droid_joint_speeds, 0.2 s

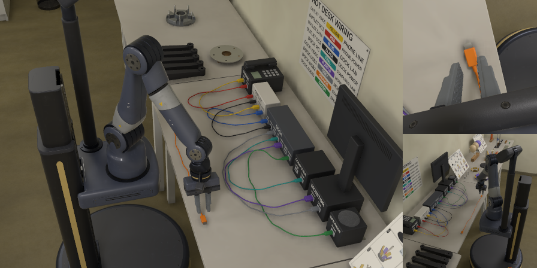R joints 48 22 116 -19 32 57, 271 -293 52, 1 -26 -96, -100 0 -1, 22. Torso joints 383. Base. Camera -38 -1305 1280, 21 73 -65, 96 -26 2

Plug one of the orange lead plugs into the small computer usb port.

[0.00, 0.04, 0.01, -0.03, -0.05, 0.03, 0.80, 0.000, 0.000, 0.000, 0.00]
